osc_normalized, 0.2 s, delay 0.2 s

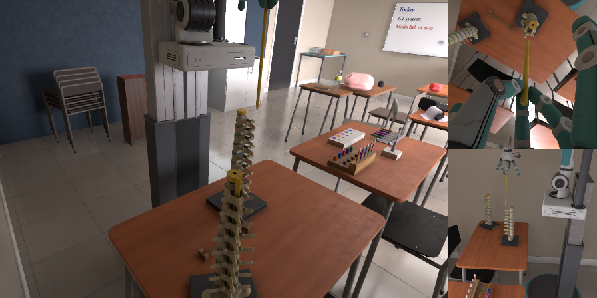R 463 -36 616, 10 -1 -99, 27 96 2, 3, tips 0 -10 147, 90 -30 145, 7 9 147, -4 6 146, -90 -29 144. Base. Camera 985 -530 574, -72 54 -44, 58 81 5

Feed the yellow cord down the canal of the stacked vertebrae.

[-0.011, -0.009, -0.016, -0.003, 0.011, 0.025, 1.00, 0.000, 0.000, 0.000, 0.020, -0.009, -0.006, 0.000, 0.000, 0.000, 0.000, 0.000, 0.000, -0.027, -0.007, -0.016, 0.000, 0.000, 0.000]
